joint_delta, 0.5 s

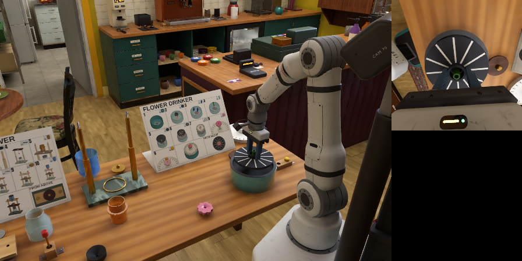R joints 25 8 129 0 43 -97, 397 -144 131, 0 -1 -100, 95 -31 0, 43. Torso joints 394. Base. Camera -173 786 818, 61 -63 -48, -73 -69 -1

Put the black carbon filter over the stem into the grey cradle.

R498537519500444501490 B500500500
